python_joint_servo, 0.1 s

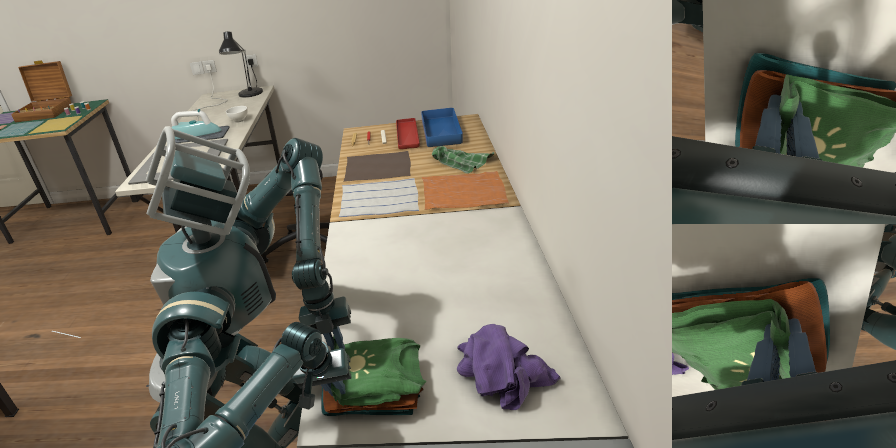R joints 90 81 -81 139 -83 77 -34, 326 -234 68, 17 27 -95, -98 -2 -18, 10. L joints 136 -10 -116 106 122 -48 11, 320 -111 69, 17 -10 -98, 98 6 17, 8. Torso joints 253. Base. Camera 503 -1007 950, -13 85 -51, 99 7 -14
right.servo_j([1.577, 1.418, -1.416, 2.426, -1.448, 1.352, -0.601])
right.gripper.move(0.010)
left.servo_j([2.377, -0.170, -2.027, 1.854, 2.121, -0.837, 0.186])
left.gripper.move(0.008)
torso.move(0.253)
base.move(0.000, 0.000, 0.000)

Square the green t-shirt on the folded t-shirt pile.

right.servo_j([1.576, 1.413, -1.417, 2.426, -1.447, 1.358, -0.595])
right.gripper.move(0.005)
left.servo_j([2.378, -0.171, -2.025, 1.855, 2.121, -0.837, 0.188])
left.gripper.move(0.018)
